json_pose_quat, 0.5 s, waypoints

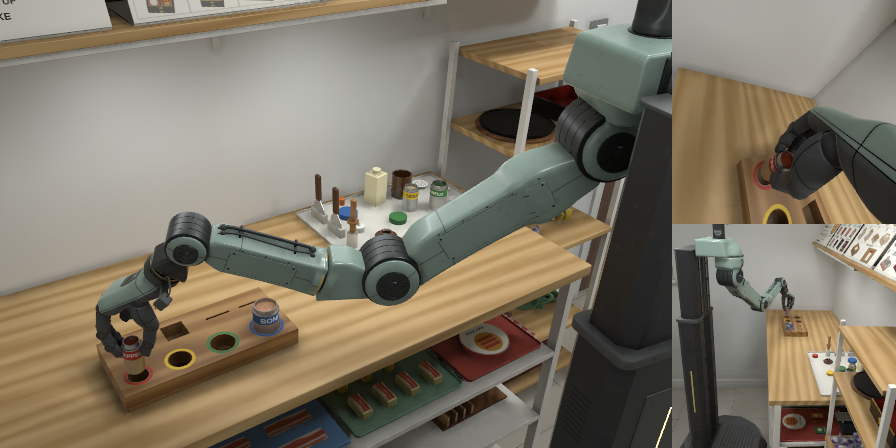R 330 749 116, 0 0 -100, 55 83 0, 28, tips 20 32 148, 31 78 150, 8 79 150, -13 51 68. Base. Camera -670 796 928, 79 -35 -51, -40 -92 2
{"arm": {"position": [0.330, 0.749, 0.116], "rotation": [0.001, 0.287, 0.958, -0.001], "gripper": 0.028, "thumb": [0.020, 0.032, 0.148], "index": [0.031, 0.078, 0.150], "middle": [0.008, 0.079, 0.150], "ring": [-0.013, 0.051, 0.068]}, "base": [0.000, 0.000, 0.000]}

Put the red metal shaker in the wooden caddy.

{"arm": {"position": [0.331, 0.748, 0.109], "rotation": [0.000, 0.288, 0.958, 0.002], "gripper": 0.013, "thumb": [0.021, 0.050, 0.144], "index": [0.030, 0.068, 0.147], "middle": [0.008, 0.071, 0.147]}}
